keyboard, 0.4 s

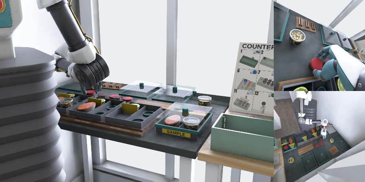R -222 392 1333, 0 100 0, 84 0 55, 37, tips 15 21 124, 27 73 126, 5 72 125, -10 43 56, -22 41 51. Base. Camera 439, -1 28 96, 100 2 0

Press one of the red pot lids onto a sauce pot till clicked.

> f2 x15 index -1 -1 -1
